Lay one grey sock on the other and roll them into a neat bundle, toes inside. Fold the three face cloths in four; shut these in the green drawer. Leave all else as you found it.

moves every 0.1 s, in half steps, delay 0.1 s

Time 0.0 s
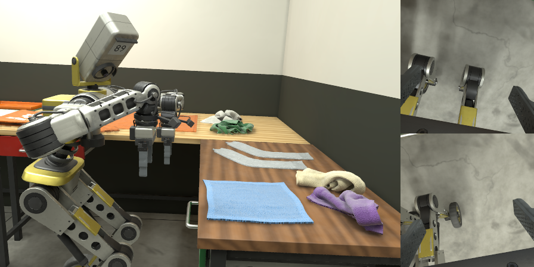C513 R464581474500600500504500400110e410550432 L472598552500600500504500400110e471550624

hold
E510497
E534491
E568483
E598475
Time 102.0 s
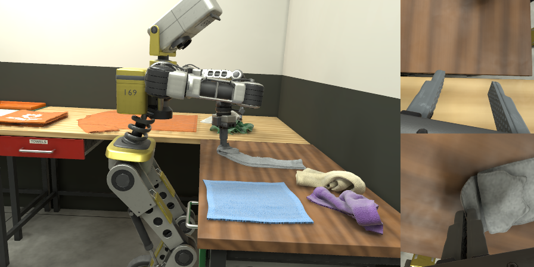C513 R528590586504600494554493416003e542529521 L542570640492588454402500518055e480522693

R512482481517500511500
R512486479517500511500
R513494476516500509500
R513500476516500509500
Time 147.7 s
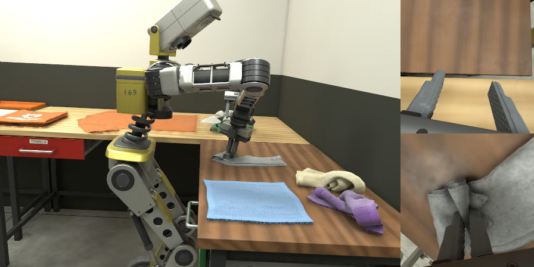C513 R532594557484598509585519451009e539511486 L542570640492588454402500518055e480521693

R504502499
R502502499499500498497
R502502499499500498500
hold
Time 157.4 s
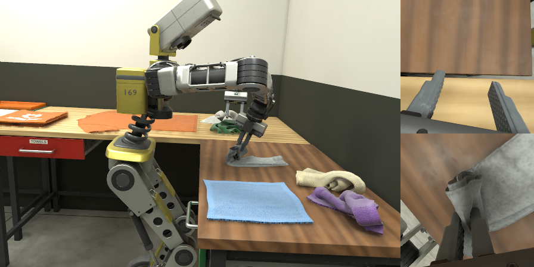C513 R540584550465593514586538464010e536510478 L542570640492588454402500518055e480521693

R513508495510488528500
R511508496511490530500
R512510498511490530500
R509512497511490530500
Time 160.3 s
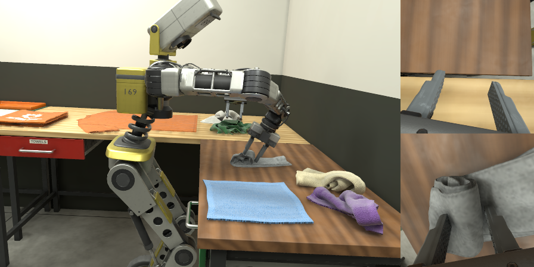C513 R550592549460591504591540492043e540517488 L542570640492588454402500518055e480522693

R508492499498500477500
R508482499497500473505
R508468499496500470500
R502462499498500469503
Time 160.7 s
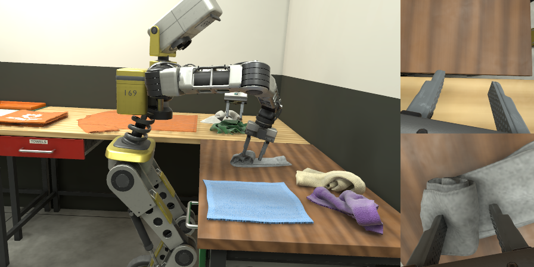C513 R552590549478598502597522492054e539512485 L542570640492588454402500518055e480522693

R489464500499500473500
R477470502498502477503e489460493
R469472502497500480500e490458501
R472476504498500484500
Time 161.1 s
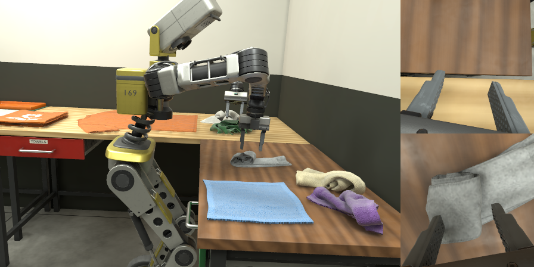C513 R550583549499600501600501491060e536503483 L542570640492588454402500518055e480522693

R484488502499500492500
R496498499499500498500
hold
R500500500
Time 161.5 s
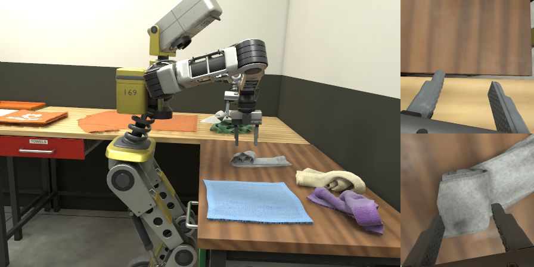C513 R546580550507600500599493491060e535498483 L542570640492588454402500518055e480522693

R498504501499504498506
R488516502496514489500
R480526505496520482509
R479526505498522482500
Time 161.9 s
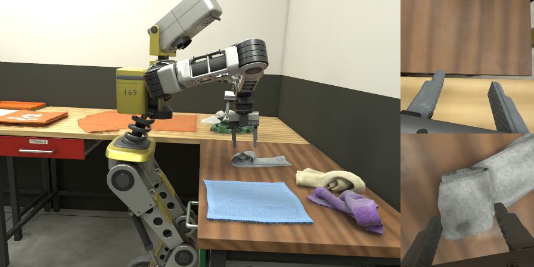C513 R545582550512599497598487484071e536498485 L542570640492588454402500518055e480522693

R482528502498518484500
R490526501499510490500
R498526501
R502524499499500498500
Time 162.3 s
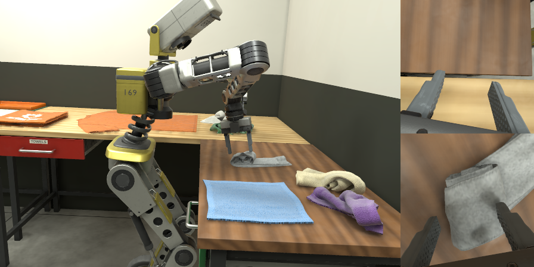C513 R542588550522597494594478474070e538499491 L542570640492588454402500518055e480522693

R502524499499500498503
R500524500
R502520499499500498489
R508512497498500494500
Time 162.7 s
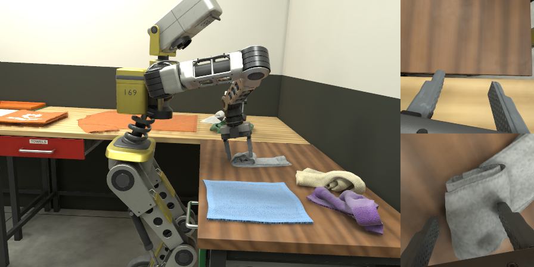C513 R542593550523597494594476474073e539502492 L542570640492588454402500518055e480522693

R510504499497500491489
R512502498499500490500e500492513
R511500496498500488490e500492513
R511500496495500487500
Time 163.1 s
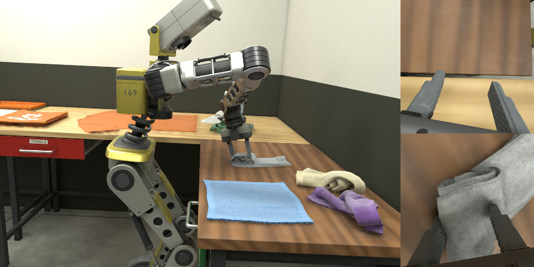C513 R544594550529595492592470475042e540502495 L542570640492588454402500518055e480522693

R509500497495500485490
R510500499495500480500
R512500498495500479490
R511500496495500480500
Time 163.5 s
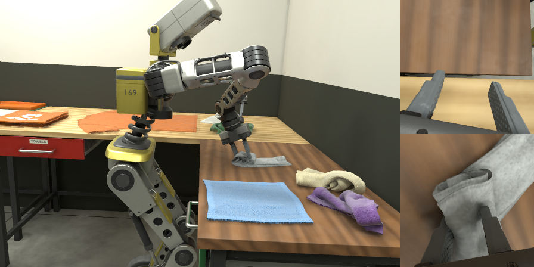C513 R547594549542590489587457476023e540502499 L542570640492588454402500518055e480522693

R509500497495500485490
R509500497499500496500
R509500497502500506500
hold
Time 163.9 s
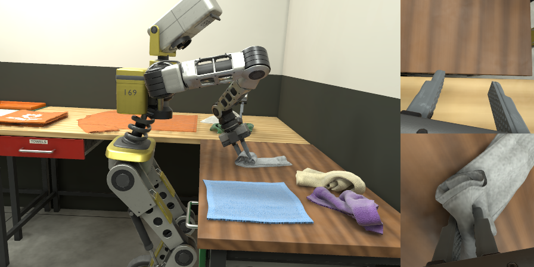C513 R549594549548587487584450477016e541503502 L542570640492588454402500518055e480522693

R502500499501500502497
hold
hold
R500490500503500514500
R496476499506500528500
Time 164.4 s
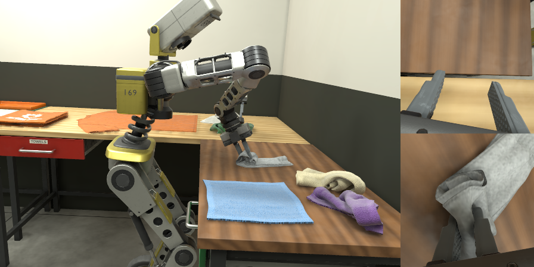C513 R549594548547587487584452477016e541502500 L542570640492588454402500518055e480522693

R489470500509496531500
R480470498509492531500
R475470496508490529500e482482460
R470474494507490527500
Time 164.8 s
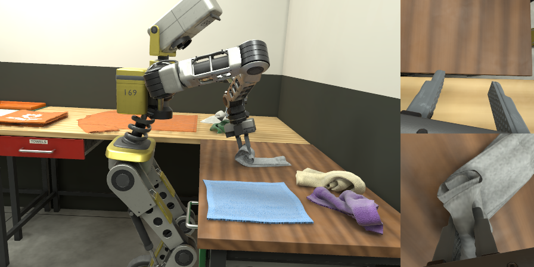C513 R547588548527596493593472478015e537498490 L542570640492588454402500518055e480522693

R466478493504490524500
R461484492504490522500
R459490491503490520500
R459494491503490520500
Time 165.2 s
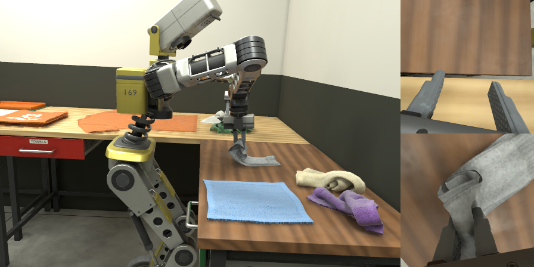C513 R539583547509600499598491484015e534496482 L542570640492588454402500518055e480522693

R459498491502492518500
R461500492502494516500
R477500495500496511500
R493500498499498504500
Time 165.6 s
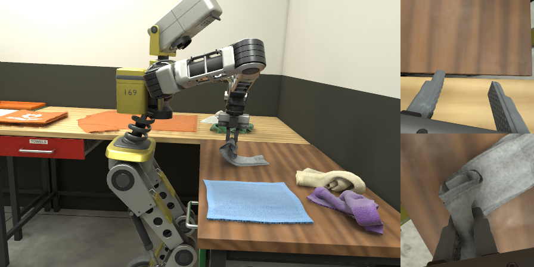C513 R530582545495600501599505490015e533498478 L542570640492588454402500518055e480522693

hold
hold
hold
R511496502501496510500
R522492507500490519500
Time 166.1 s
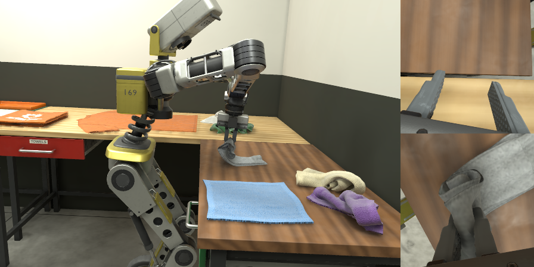C513 R529582545493600500599507491015e533499478 L542570640492588454402500518055e480522693

R526490508502488523500
R525490506502488523500
R525496506500488523500
R526502508499488526500e518518532
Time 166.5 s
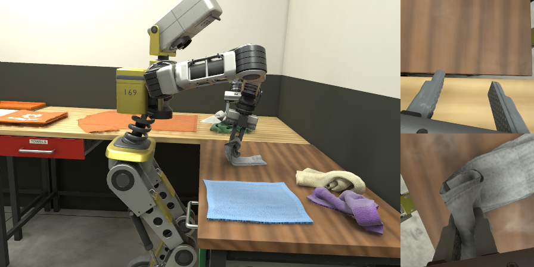C513 R535580546477597500597523499015e534502479 L542570640492588454402500518055e480522693

R526504508499488528500
R524504508499488528500
R522508507497488529500
R520514508497488527500
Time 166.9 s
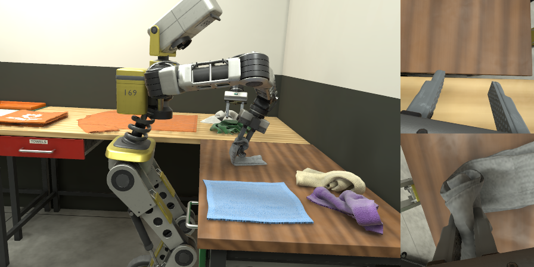C513 R540580548458590496590543508015e538508486 L542570640492588454402500518055e480522693

R520516508497488527500
R519516506495490527500
R517520505495490527500
R515522505495492527500
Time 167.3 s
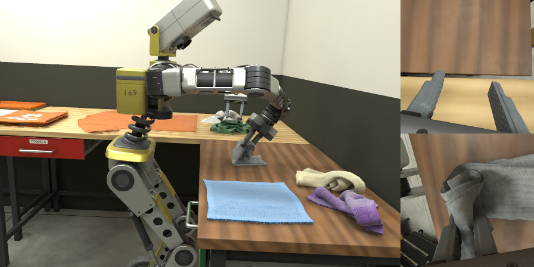C513 R545583549440579489578561513015e542517497 L542570640492588454402500518055e480522693

R515522505495492527500
R512520504494492525500
R507514502496496514500
hold
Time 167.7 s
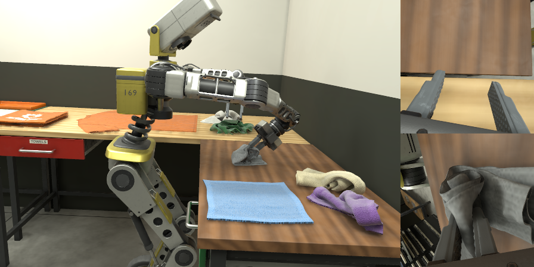C513 R548588550425564482562577515015e543527510 L542570640492588454402500518055e480522693

hold
hold
hold
hold
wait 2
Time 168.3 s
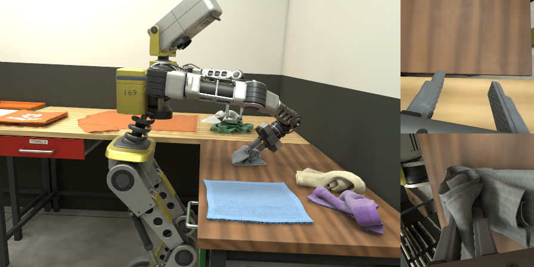C513 R548589550425563482561577515015e543528511 L542570640492588454402500518055e480522693

hold
R491502499
R483504495500500500508e502492489
R489506498
R500508500499500498508
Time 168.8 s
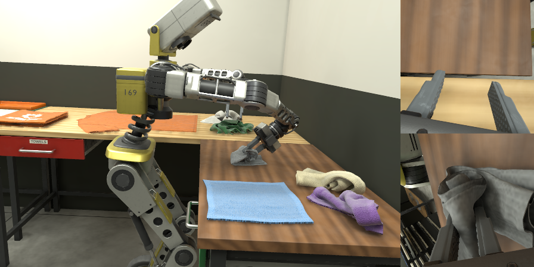C513 R546589550425563482561577515023e543528510 L542570640492588454402500518055e480522693

R505508502502500487500
R507506502508500474506
R507504502510500467500
R509502501509500465506
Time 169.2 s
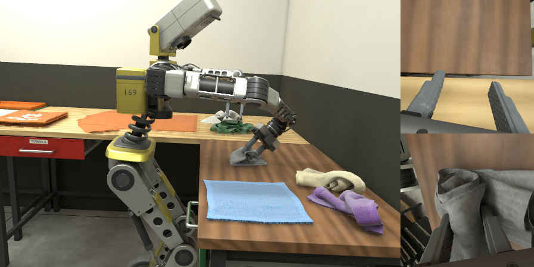C513 R547591550434573484571568518034e543525506 L542570640492588454402500518055e480522693

R510502503508500468500e496460465 Le500502500
R510502503508500469507
R507502502507500472500
R509502501507500476507
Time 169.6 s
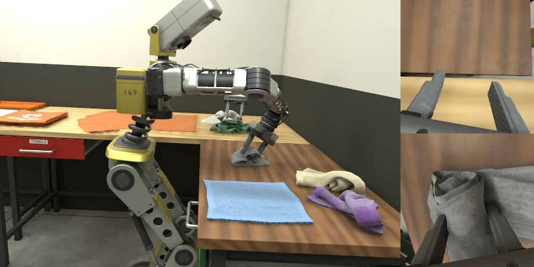C513 R549591551454588489585547521047e543517499 L542570640492588454402500518055e480522693

R509502501503500480500
R510500503504500482505
R508490504505500479500
R507480502505500477503
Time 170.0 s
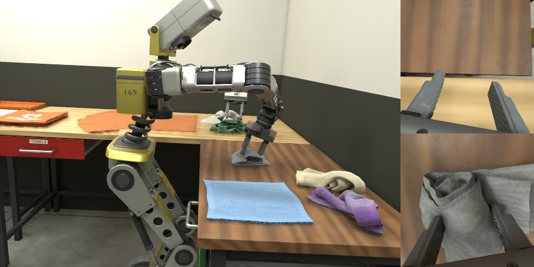C513 R551591551469595492592532523059e541513494 L542570640492588454402500518055e480522693

R504468501506500475500
R502460499507500472505e484452472
R490460497508500474500
R477466495507500476505
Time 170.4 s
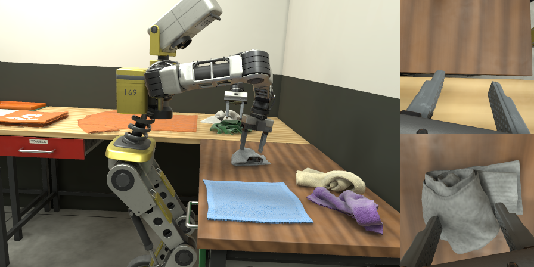C513 R551584551489599497596512524067e539505489 L542570640492588454402500518055e480522693

R470472494505500479500
R469474492503500484500
R479484495501500491500
hold
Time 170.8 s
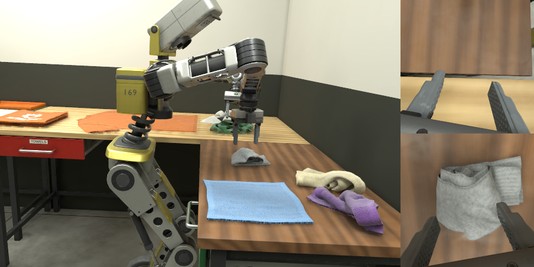C513 R545578550503600501597497524072e535498483 L542570640492588454402500518055e480522693

hold
hold
hold
R498516501504504486516
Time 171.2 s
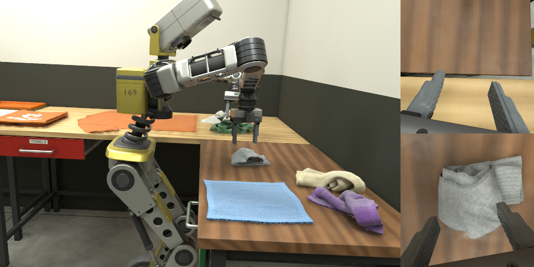C513 R545578550503600501597497524072e534497482 L542570640492588454402500518055e480522693

R497532503506508470528
R495538504508506468500
R495540504506504470500e509506520
R497544503505504479500
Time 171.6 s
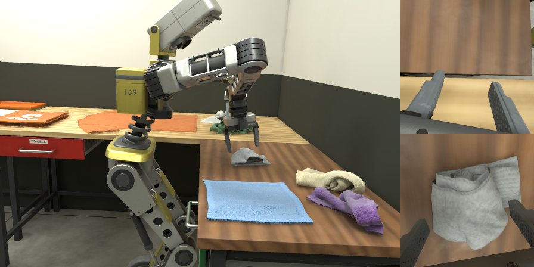C513 R544585550523597504595477520100e535497483 L542570640492588454402500518055e480522693

R497544503504502486491
R500530500
R504512501501500497491
R509504501499500498500
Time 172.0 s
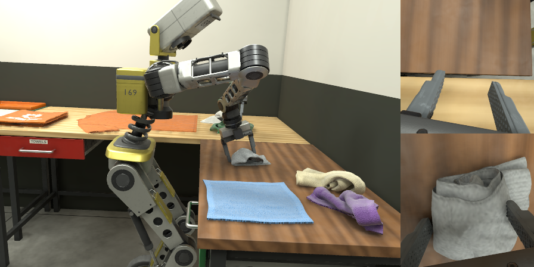C513 R544592551532595506593468518082e537502487 L542570640492588454402500518055e480522693

R509504501499500498490
R509502501501500496490
R509502501502500495490
R510502503502500493490
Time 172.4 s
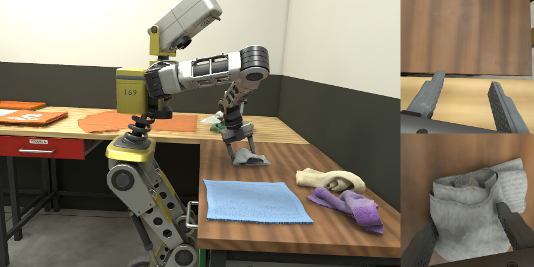C513 R546593551534594506592465518062e538503487 L542570640492588454402500518055e480522693

R511500502502500493490
R511498502501500491490
R509496501500500489490
R507496502502500489490
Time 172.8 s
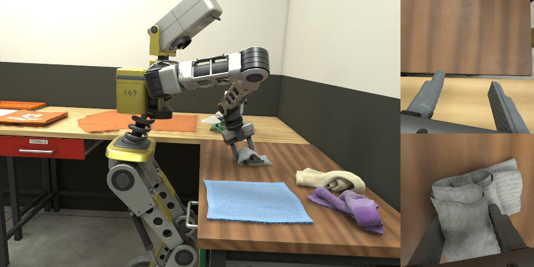C513 R548593551540591507590460517042e538504487 L542570640492588454402500518055e480522693

R509496501503500490490
R509496501501500491490
R507496502500500494490
R504496501500500494500
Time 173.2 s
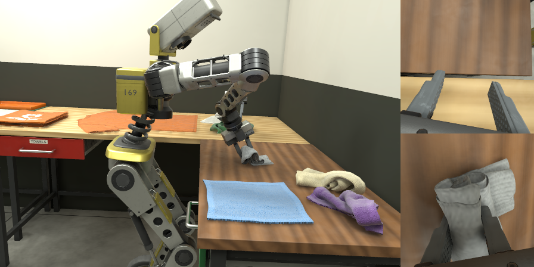C513 R550592552546588509587453517023e538504488 L542570640492588454402500518055e480522693

R504496501502500493497
hold
R502500499
hold
hold
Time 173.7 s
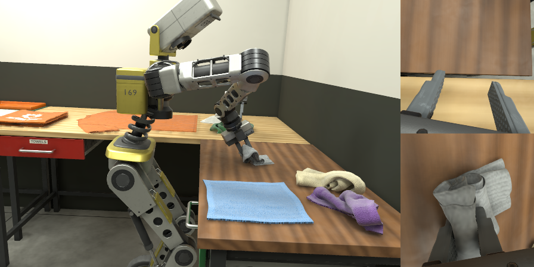C513 R550591552549587509585450516021e538505488 L542570640492588454402500518055e480522693

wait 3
R498494501500500500495
R496488499499500503500
R492484496496500514500e492472494
R488478496494500525500e487462494
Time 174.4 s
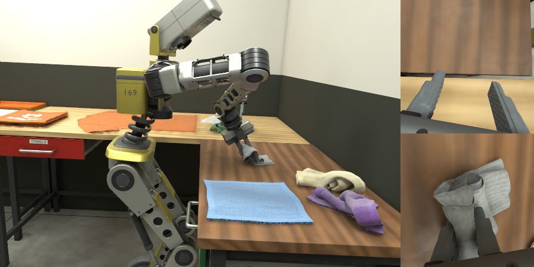C513 R550590552548587509585451516019e538504488 L542570640492588454402500518055e480522693

R485476499494500532500e487464492
R483476500495500534500
R484480497495500534500
R486486496493500534500
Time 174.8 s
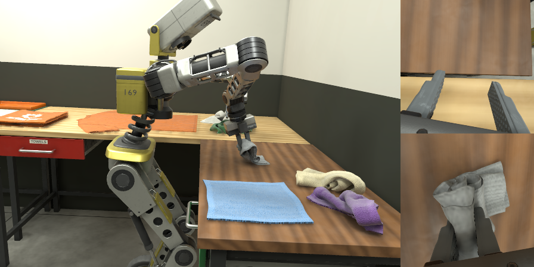C513 R547585551528596505594471518018e535496486 L542570640492588454402500518055e480522693

R487490498492500532500
R487494498494500532500
R489496498495500534500
R490498497493500534500
